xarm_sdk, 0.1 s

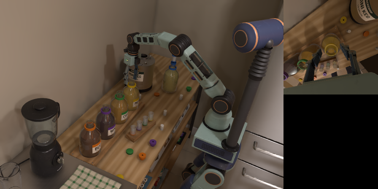R 630 -115 234, 0 0 -100, -22 -98 0, 76. Base. Camera -106 1317 1219, 34 -75 -56, -88 -47 9
arm.set_servo_cartesian([630.0, -114.8, 233.7, -179.7, 0.0, -12.7])
arm.set_gripper_position(469)
base.move(0.0, 0.0, 0.0)

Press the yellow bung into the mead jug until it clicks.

arm.set_servo_cartesian([651.6, -123.5, 232.7, -181.0, -0.7, -19.7])
base.move(-0.1, 0.1, 0.0)
